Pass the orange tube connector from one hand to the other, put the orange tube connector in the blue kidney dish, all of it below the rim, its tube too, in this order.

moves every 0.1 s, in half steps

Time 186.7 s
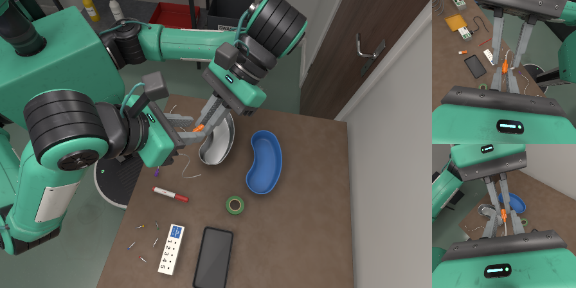C563 R490593307557571541558500419030e399624268 L493598307443570458441500581011e527624397

R465468480
R451472476501502497500 L499498503
R440482471502506495500 L505498504
R431502471504508491500e464542465 L513498507
R424518472506510490500e455562462 L521500509e501504502
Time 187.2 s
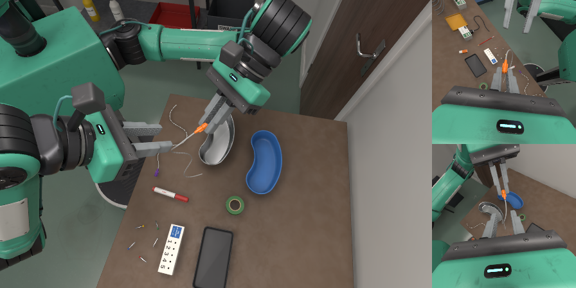C563 R475590299563567540554499416030e391627261 L496599309443571458441500581011e527625397

R422530471506512490500e446570461 L530502514503500501500e502502512
R420532472506512490500e440570464 L537502519503498501500
R418536473506512490500e439570469 L544502524501498502500
R421536474506512490500e434572474 L552504527501498502497
R429532476504512491500e440562480 L562506528
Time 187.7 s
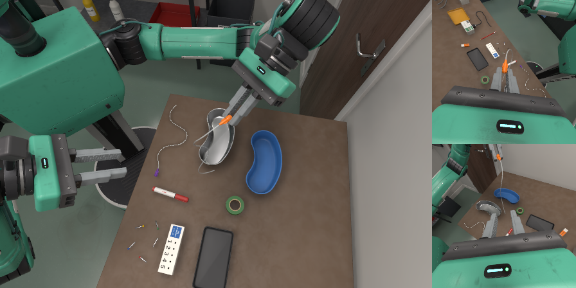C563 R454599291574558535543499410030e374646251 L509600314442570458440498580011e528625403

R440526480505510493500e448552487 L569506532501498502497
R457518486504506495500 L574506534503498501497e500494522
R473510492 L575506535503498501497e501482527
R485504497500502500500 L574506534501498502500e500480525
R493500499 L571506533501496502497e499478521
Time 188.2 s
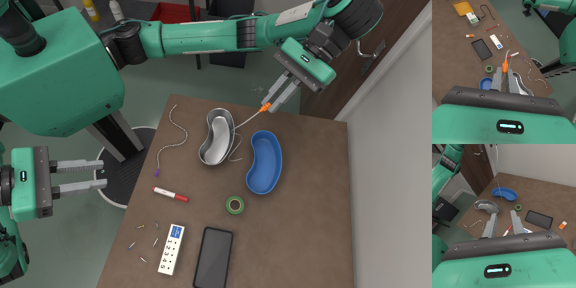C563 R446603288577555532538500408030e365654249 L530602323441569458439496579011e528623410

L563506530503496501500e499480512
L554504526503498501497e499480503
L545504522503500501497e497484499
L540502520e497488495
L532500515500498500497e498486496
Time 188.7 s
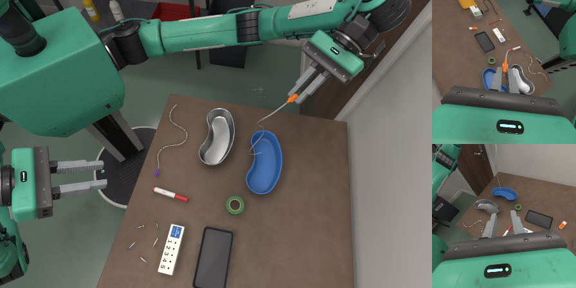C563 R446603288577555532538500408030e365654249 L545604330441569458438493578011e528618413

L524502512500498500497e499486498
L514500509500498500497e501486497
L507498505500500500497e498490496
L502498504500500500497
hold
